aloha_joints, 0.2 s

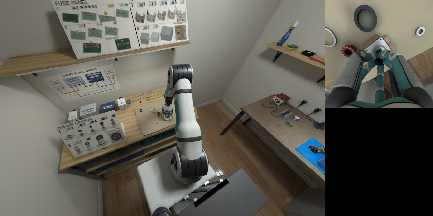R joints 20 51 100 0 29 166, 557 -182 84, 0 0 -100, -99 11 0, 18, tips 0 -17 146, 14 -10 147, 14 10 146, -5 16 146, -16 -2 147. Torso joints 861. Base. Camera 12 151 952, 56 -28 -78, -45 -89 0
[0.353, 0.887, 1.748, 0.001, 0.508, 2.900, 0.11, 0.000, -0.017, 0.146, 0.014, -0.010, 0.147, 0.014, 0.010, 0.146, -0.005, 0.016, 0.146, -0.016, -0.002, 0.147, 0.861, 0.000, 0.000, 0.000]

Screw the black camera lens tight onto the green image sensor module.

[0.353, 0.866, 1.755, 0.000, 0.523, 2.853, 0.16, 0.000, -0.022, 0.146, 0.021, -0.009, 0.147, 0.016, 0.016, 0.146, -0.010, 0.020, 0.146, -0.021, -0.005, 0.147, 0.861, 0.000, 0.000, 0.000]
